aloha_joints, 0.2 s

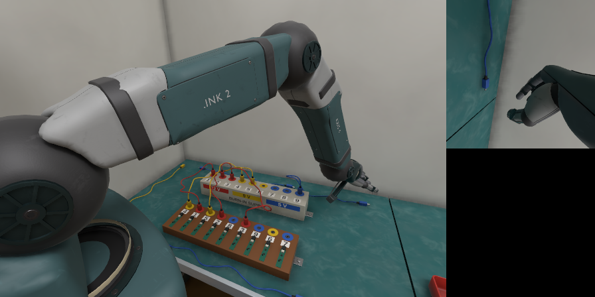R joints 8 70 76 -29 -68, 805 -137 96, 52 -64 -56, 77 63 0, 14, tips 15 26 124, 16 67 125, 6 43 74. Torso joints 734. Base. Camera 62 -236 508, 64 66 -39, 70 -71 -6
[0.148, 1.217, 1.332, -0.513, -1.185, 0.14, 0.015, 0.026, 0.124, 0.016, 0.067, 0.125, 0.006, 0.043, 0.074, 0.734, 0.000, 0.000, 0.000]

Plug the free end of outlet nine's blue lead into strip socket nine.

[0.143, 1.251, 1.298, -0.512, -1.182, 0.14, 0.015, 0.026, 0.124, 0.016, 0.067, 0.125, 0.006, 0.043, 0.074, 0.734, 0.000, 0.000, 0.000]
